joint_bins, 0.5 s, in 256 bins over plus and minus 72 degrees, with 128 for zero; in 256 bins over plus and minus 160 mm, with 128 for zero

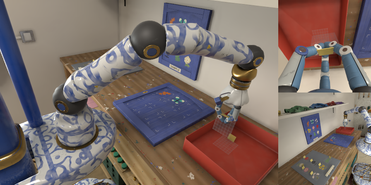R joints 50 44 29 67 -20 73 -77, 533 -318 151, 2 1 -100, 59 81 2, 0, tips 0 -7 145, 7 1 146, -6 5 146. Torso joints 494. Base. Camera -58 -546 593, 51 68 -53, 81 -58 3

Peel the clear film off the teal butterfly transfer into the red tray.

128 128 128 128 128 128 128 11 128 128 128 128 128 128 128 128 128 128 129 111 128
